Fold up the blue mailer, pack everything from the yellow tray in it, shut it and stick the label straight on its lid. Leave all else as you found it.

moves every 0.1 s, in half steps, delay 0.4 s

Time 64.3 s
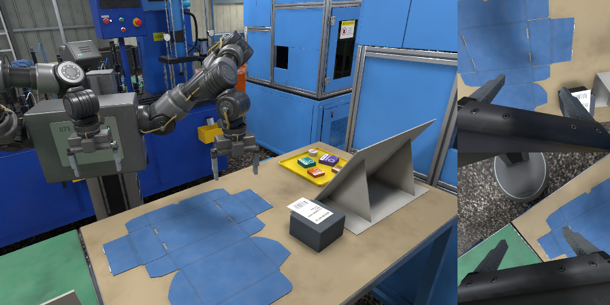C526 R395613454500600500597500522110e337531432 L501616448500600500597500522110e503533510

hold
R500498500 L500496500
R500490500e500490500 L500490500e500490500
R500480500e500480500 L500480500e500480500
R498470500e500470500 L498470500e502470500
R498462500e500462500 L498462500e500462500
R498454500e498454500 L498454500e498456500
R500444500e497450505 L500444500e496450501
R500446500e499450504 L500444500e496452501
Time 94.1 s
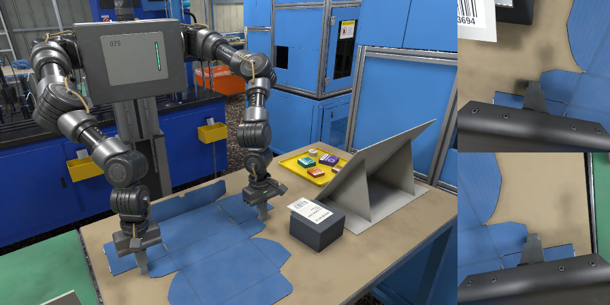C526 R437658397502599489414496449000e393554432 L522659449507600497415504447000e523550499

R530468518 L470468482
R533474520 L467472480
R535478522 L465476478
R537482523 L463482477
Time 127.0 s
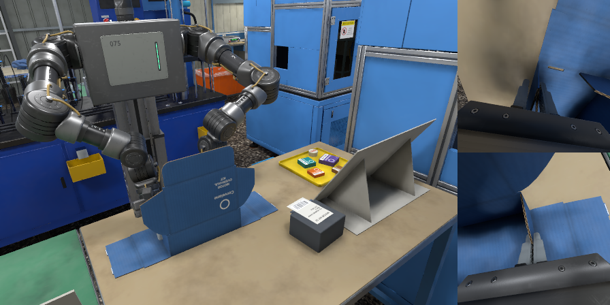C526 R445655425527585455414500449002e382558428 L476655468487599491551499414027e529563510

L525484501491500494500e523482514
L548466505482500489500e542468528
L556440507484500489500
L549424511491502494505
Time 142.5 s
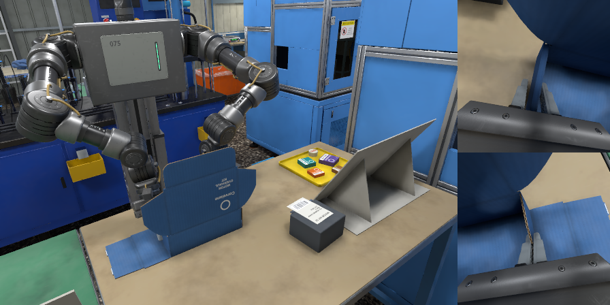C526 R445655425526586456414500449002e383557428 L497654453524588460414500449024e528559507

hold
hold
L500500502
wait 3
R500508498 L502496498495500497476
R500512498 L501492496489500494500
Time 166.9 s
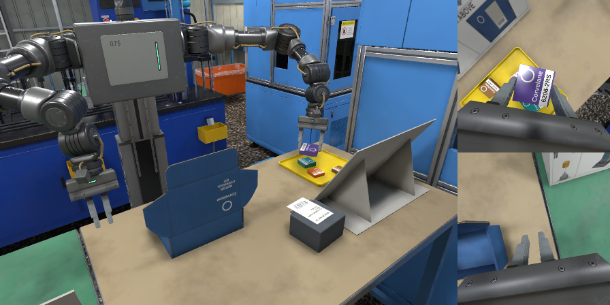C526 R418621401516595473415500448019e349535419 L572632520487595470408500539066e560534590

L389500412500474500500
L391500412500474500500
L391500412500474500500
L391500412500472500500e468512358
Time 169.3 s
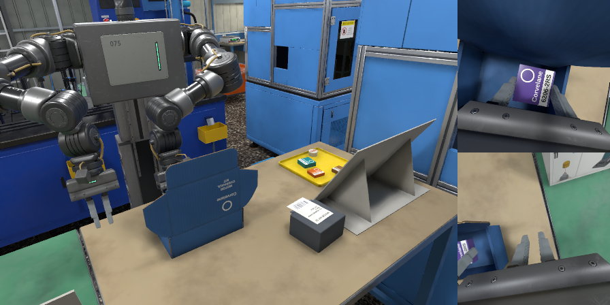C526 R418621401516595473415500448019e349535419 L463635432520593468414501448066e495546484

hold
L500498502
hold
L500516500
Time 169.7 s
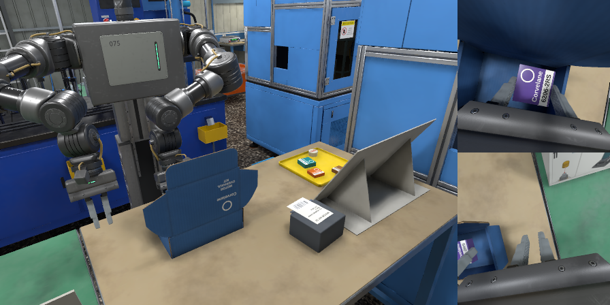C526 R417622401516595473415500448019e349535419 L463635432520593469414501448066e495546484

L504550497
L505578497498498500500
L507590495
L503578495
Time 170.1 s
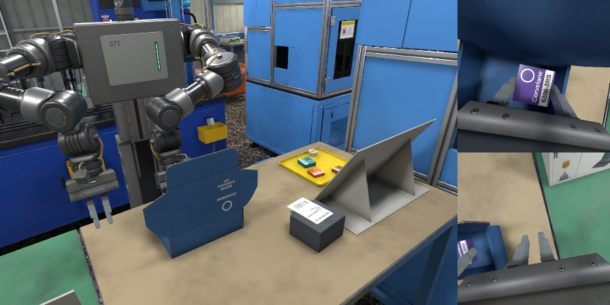C526 R417622401516595473415500448019e349535419 L463635432520593468414501448066e495546484

L502554498
L500528500
L500514500
L500508500500500500511
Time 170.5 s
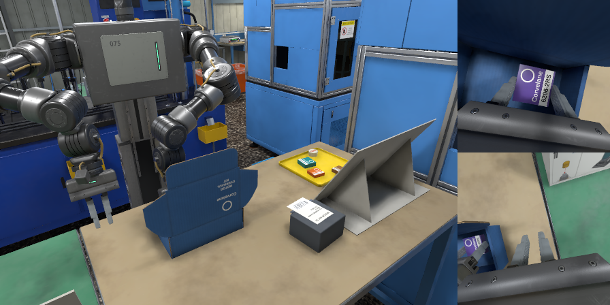C526 R418622401516595473415500448019e349535419 L464651431520593468415500448066e493554485

hold
hold
hold
L498474502
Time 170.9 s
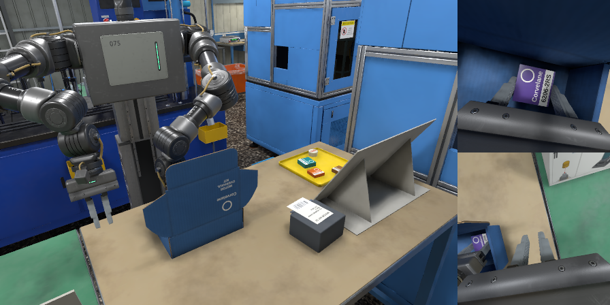C526 R417621401516595473415500448019e349535419 L464657431520593468415500448066e491560487

L497428507
L497390507
L498380511e528416488
L517402525502500500505e540426498
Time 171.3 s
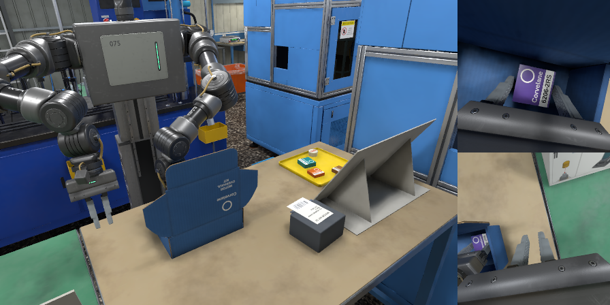C526 R417622401516595473415500448019e349535419 L464657431520593468415500448077e491560487

L551440553502502500500e568434515
L583476579502504500500e597456536
L601494596e613474553
L606504601502504502500e616492569
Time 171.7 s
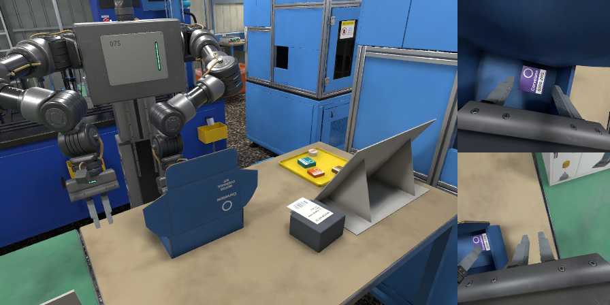C526 R418621401516595473415500448019e349535419 L463636432520592467415500448077e496549485

L608506601e618494580
L605504599500504500500e612496592
L604504602500504500500
L604504602500504500500
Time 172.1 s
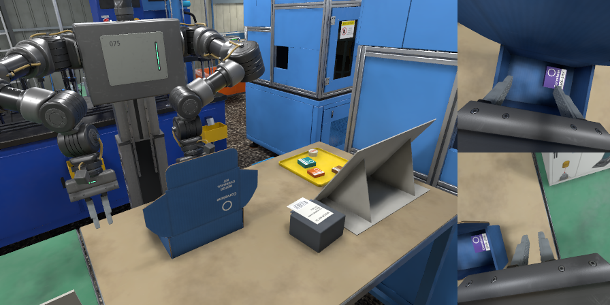C526 R418622401516595473415500448019e349535419 L479631448519593467413500450082e512539491

L604506600502504500500
L603504598502504500500
L603504598500504500500
L603504598500504500500
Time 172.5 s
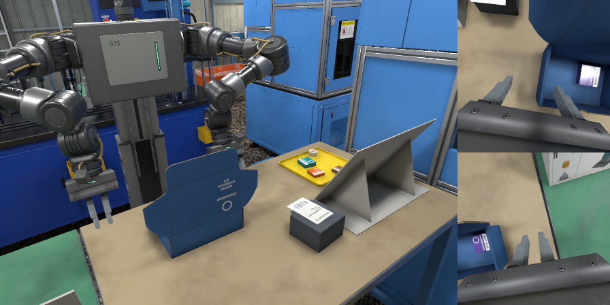C526 R417622401516595473415500448019e349535419 L501632468518593467412500452082e536538509

L602504600500504500500
L604502600500504500500
L604502600500504500500
L603504598500504500500
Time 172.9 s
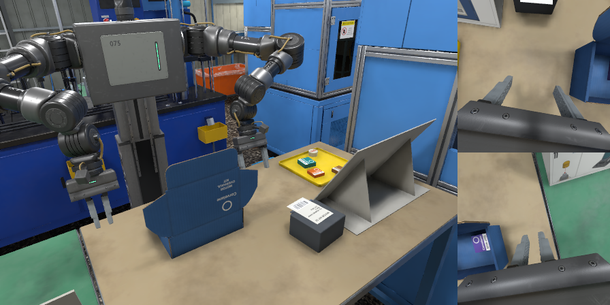C526 R418622401516595473415500448019e349535419 L522633488517593467411500455082e554539537

L603504598500506500500
L603502598
L601502598500504500500
L603504598500504500500
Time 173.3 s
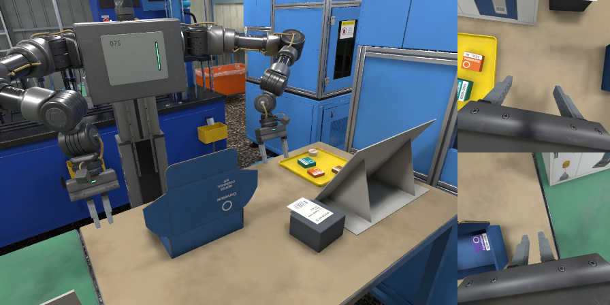C526 R418621401516595473415500448019e349535419 L542634508516593467410500457082e561538573

L600506594500504500500
L583522579500504498500
L553552553
L525558526
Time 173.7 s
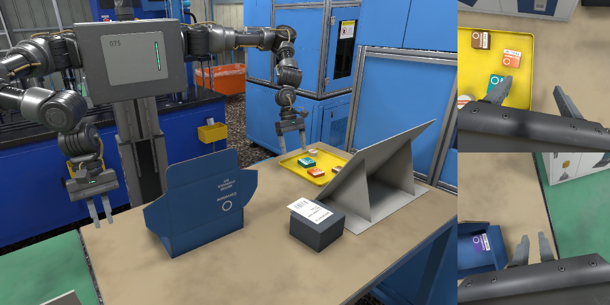C526 R418621401516595473415500448019e349535419 L563634527515593466408500460082e557536601

L507536507
hold
L498500500
hold
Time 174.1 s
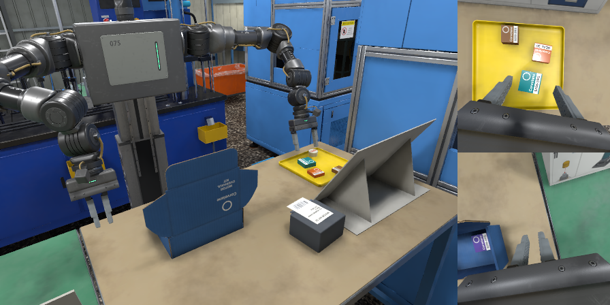C526 R417621401516595473415500448019e349535419 L578641541514593466407500463082e554534610

L500504500
L498522498
L498542498498500502500
L498552500
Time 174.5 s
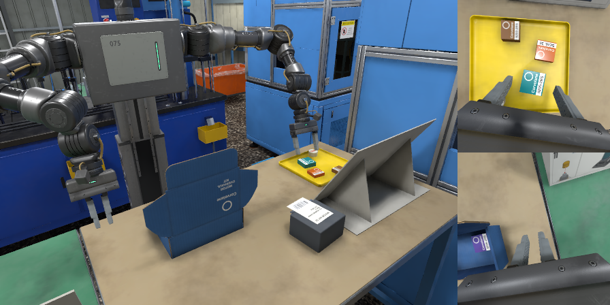C526 R417621401516595473415500448019e349535419 L578644542515593466407501462082e554536609

L500548500
L498536500
L498524500500500500462
hold
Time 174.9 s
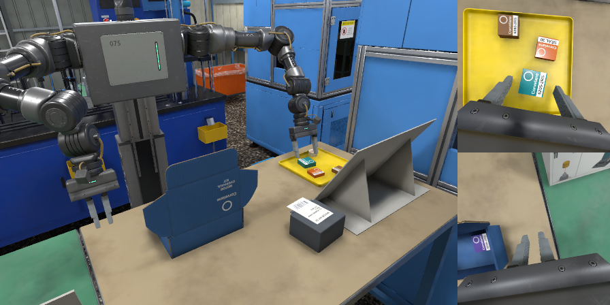C526 R418621401516595473415500448019e349535419 L578648541514593466407500462082e555537606

hold
L500500500
hold
hold
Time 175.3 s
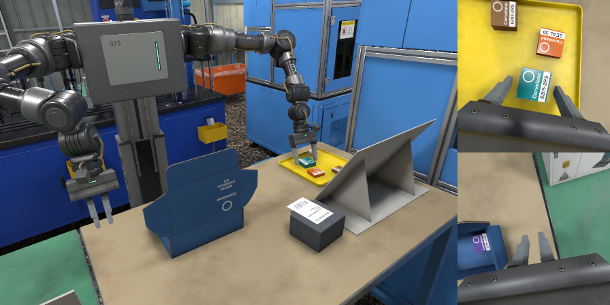C526 R418621401516595473415500448019e349535419 L578656541513593465407499462082e556541601

L500492500
L500456500
L500414498
L495394493
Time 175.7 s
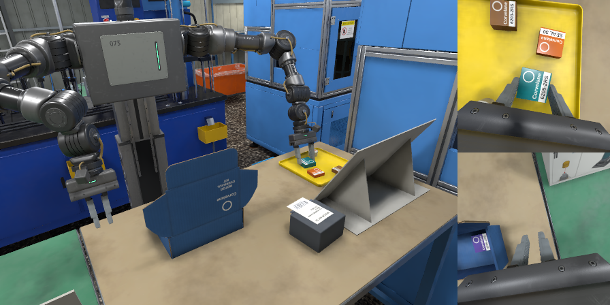C526 R417621401516595473415500448019e349535419 L578656541513593465407499462056e556541601

L485400485
L467424466500498500500
L446448443
L425476419502496500500
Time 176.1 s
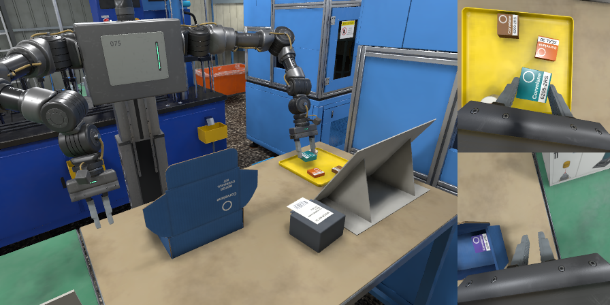C526 R418622401516595473415500448019e349535419 L578646541514593465407499462056e555537606

L411490403500496500500
L402500397500496500500e532516396
L400500398500496500500e529516378
L400500398500496500500e523514361
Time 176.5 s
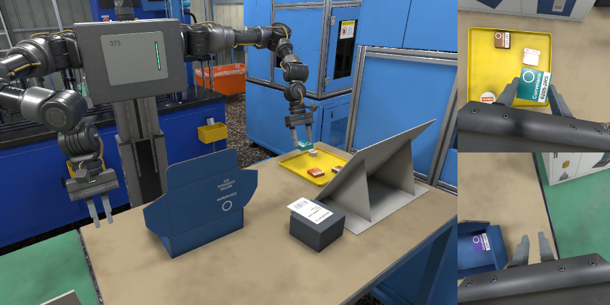C526 R418621401516595473415500448019e349535419 L570632534514593465408500461056e553534611

L400502400500494502500e513518353
R500500500 L402500399e501516343
L400500398500496500500e489514333
L400500400500496500500e470512329
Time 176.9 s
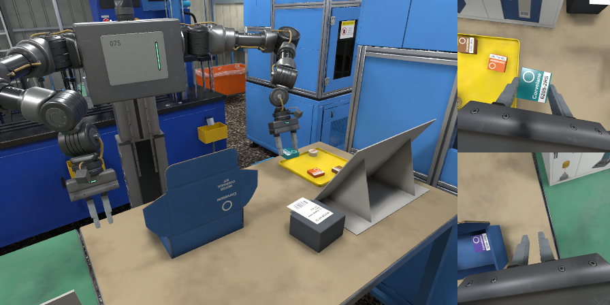C526 R418621401516595473415500448019e349535419 L553631516516593466409500459056e559537592

L400498396500494500500e455510327
L400500398500494500500e440506332
L402500399500494500500
L400500400500496500500
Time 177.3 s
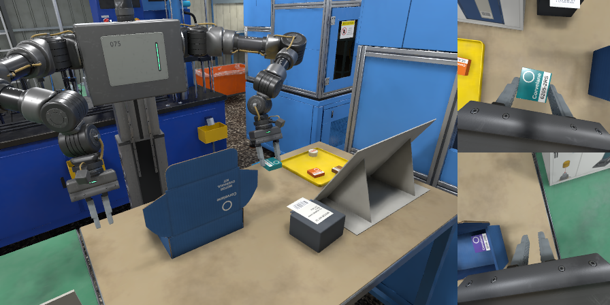C526 R418621401516595473415500448019e349536419 L531632493516593466410500455056e560540561

L401500402500496500500
L400500400500494498500
L402502399
L408506406500496500500
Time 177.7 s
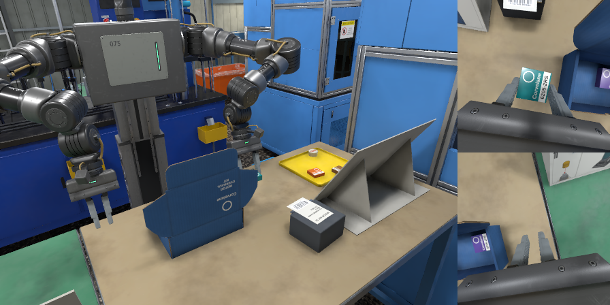C526 R418622401516595473415500448019e349535419 L511632472517593467412500452056e549542528

L418508418498496500500
L447506449
L480502482
hold
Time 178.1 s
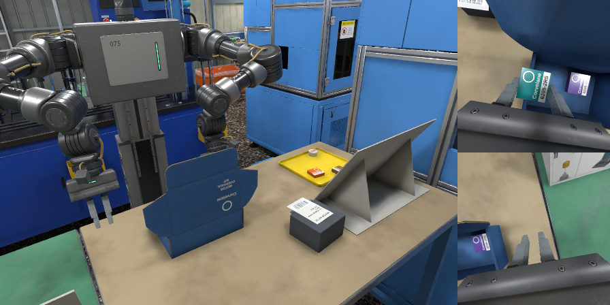C526 R418622401516595473415500448019e349536419 L492633452519593468414501449056e529544503

hold
hold
L502534500e496514501
L504568497
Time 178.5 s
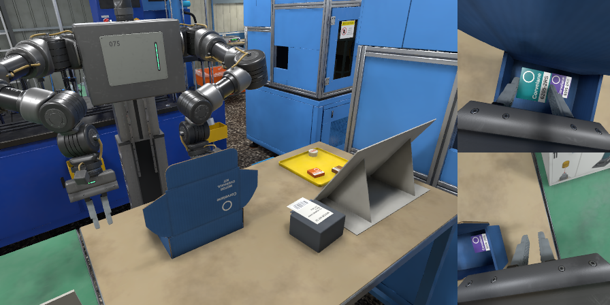C526 R417622401516595473415500448019e349536419 L482634443520593468415500448056e517546494

L504592497
L505588495
L504566497
L502542500
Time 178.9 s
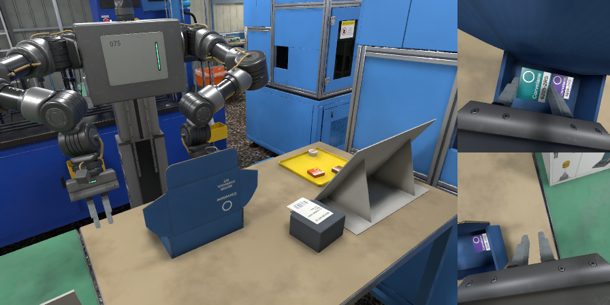C526 R418621401516595473415500448019e349535419 L483636443519593468415500448056e517547494

L500520500
L500512502500500500511
L500504500
L500502500
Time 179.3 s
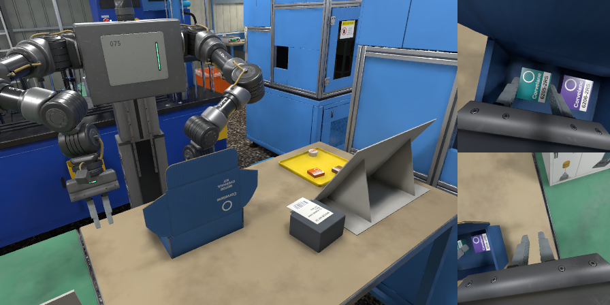C526 R418622401516595473415500448019e349535419 L484654442519593468415500448056e514558496

hold
L500492502
L499452504
L497408507
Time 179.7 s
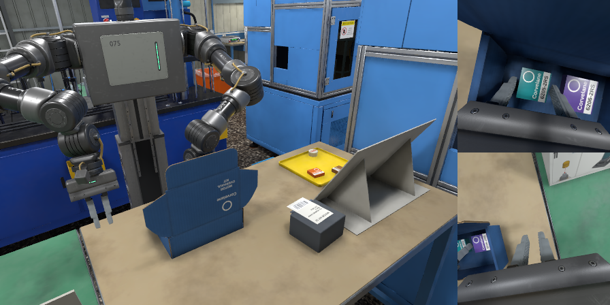C526 R418622401516595473415500448019e349535419 L483656442519593468415500448067e513560496

L497384507
L503388514502500500508
L533420532e539426511
L568456556504502501500e567434538
